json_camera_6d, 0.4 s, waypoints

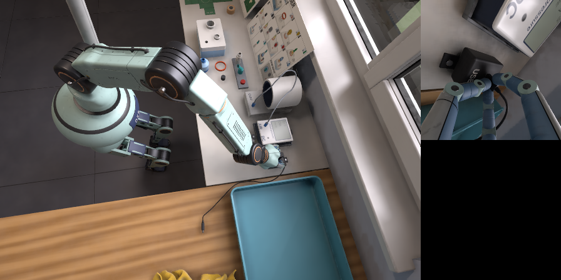R 278 77 888, 63 14 77, 76 -34 -56, 9, tips 0 -8 145, 15 3 147, -14 3 146. Base. Camera 913, 3 -33 -94
{"arm": {"position": [0.278, 0.077, 0.888], "rotation": [-0.181, -0.932, 0.315, 0.757, -0.337, -0.560], "gripper": 0.009, "thumb": [0.000, -0.008, 0.145], "index": [0.015, 0.003, 0.147], "middle": [-0.014, 0.003, 0.146]}, "base": [0.000, 0.000, 0.000]}

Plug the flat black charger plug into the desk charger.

{"arm": {"position": [0.278, 0.077, 0.887], "rotation": [-0.181, -0.932, 0.315, 0.757, -0.337, -0.560], "gripper": 0.030, "thumb": [0.000, -0.022, 0.146], "index": [0.020, 0.013, 0.146], "middle": [-0.020, 0.014, 0.147]}, "base": [0.000, 0.000, 0.000]}
